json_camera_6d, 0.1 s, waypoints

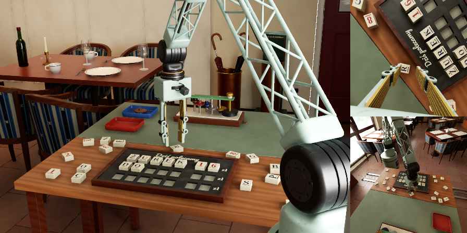R -7 82 1671, 1 95 31, -87 16 -46, 56. Base. Camera 690, -2 -94 -33
{"arm": {"position": [-0.007, 0.082, 1.671], "rotation": [0.484, 0.269, -0.832, -0.875, 0.162, -0.457], "gripper": 0.056}, "base": [0.000, 0.000, 0.000]}

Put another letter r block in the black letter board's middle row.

{"arm": {"position": [0.003, 0.083, 1.687], "rotation": [0.445, 0.287, -0.848, -0.895, 0.164, -0.414], "gripper": 0.056}, "base": [0.001, 0.000, 0.000]}
